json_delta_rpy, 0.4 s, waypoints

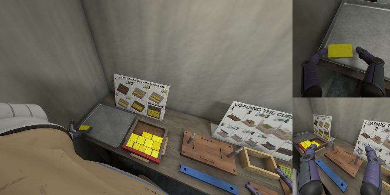R 359 -274 260, 63 77 -14, 77 -63 -1, 126, tips 0 -74 146, 0 74 147. L 163 630 32, 64 37 -67, 51 -86 0, 78, tips 0 47 146, 0 -48 147. Base. Head 33 45. Camera 79 45 731, 59 39 -71, 55 -84 0

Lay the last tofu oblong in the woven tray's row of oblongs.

{"left": {"position": {"x": -0.4, "y": 0.0, "z": -7.4}, "grip": 0.63, "thumb": {"thumb_x": 0.0, "thumb_y": 0.8, "thumb_z": 0.0}, "index": {"index_x": 0.0, "index_y": 0.2, "index_z": 0.0}}}
